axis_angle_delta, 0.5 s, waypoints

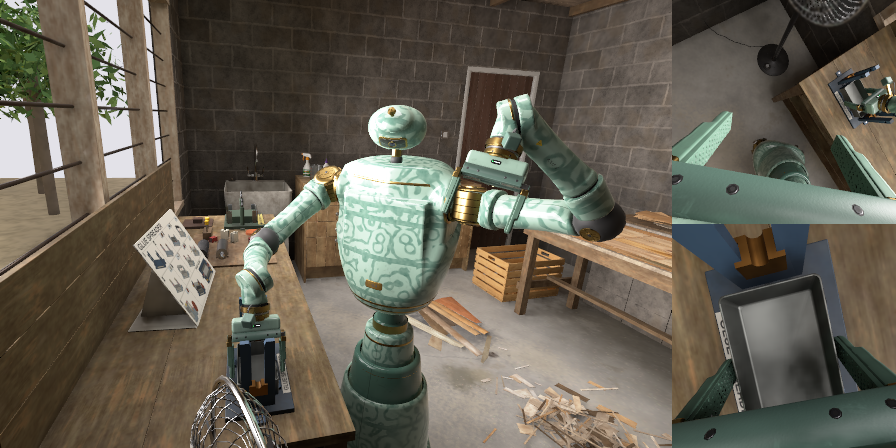R 581 -72 36, 21 23 -95, 75 -66 0, 106. L 378 329 442, 40 -13 -91, 5 -99 16, 110. Base. Camera 1121 494 616, -80 -53 -27, -56 83 4

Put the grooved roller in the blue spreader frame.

right position: -0.5 -0.9 11.1; rotation: 0.05 0.05 -1.00 2.0
left position: 0.0 0.0 0.0
base: 0.0 0.0 0.0
